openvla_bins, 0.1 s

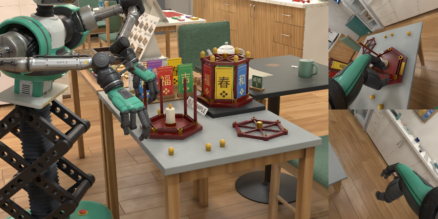R -84 68 1332, 4 95 30, 77 16 -62, 50, tips 15 14 124, 24 79 125, 6 80 125, -10 40 66, -22 39 59. L -72 -39 1756, 4 94 34, -91 -11 40, 24, tips 15 -27 124, 24 -66 125, 6 -66 125, -10 -40 66, -22 -39 60. Base. Camera 1398, -3 -95 -32

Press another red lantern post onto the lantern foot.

128 128 128 128 128 128 135 128 128 128 128 128 128 128 128 128 128 128 128 128 128 128 128 128 128 128 128 128 39 128 127 128 128 129 128 128 129 128 128 128 128 128 128 128 128 128 128
